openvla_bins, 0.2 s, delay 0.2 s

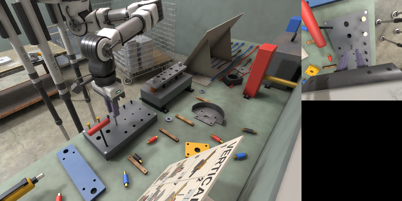R -130 36 587, 5 78 62, -73 -40 56, 23. Base. Camera 1343, -5 -78 -62

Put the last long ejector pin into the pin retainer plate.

128 131 131 128 128 128 53 128 128 128
